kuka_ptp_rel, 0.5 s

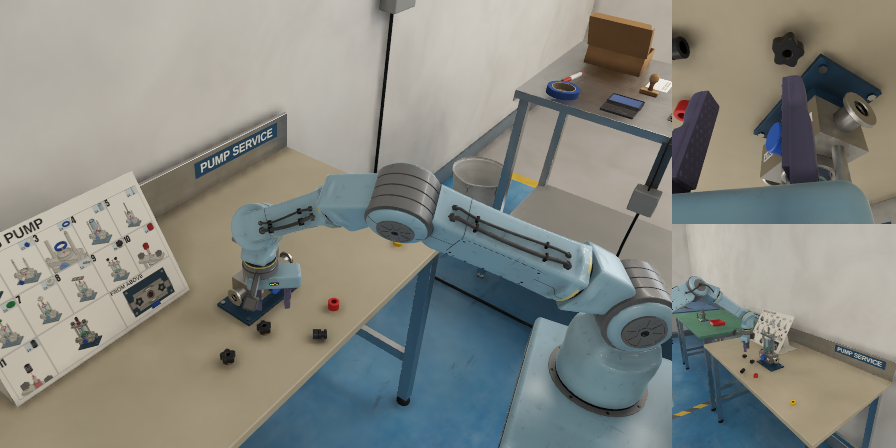R joints -22 64 -29 71 -130 -63 -118, 692 85 895, -1 1 -100, 84 54 -1, 45. Torso joints 595. Base. Camera 220 840 1752, 32 -74 -59, -90 -42 5

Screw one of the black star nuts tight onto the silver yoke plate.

PTP_REL {A1 2.98, A2 3.95, A3 5.33, A4 -2.33, A5 -5.29, A6 4.93, A7 -28.05}
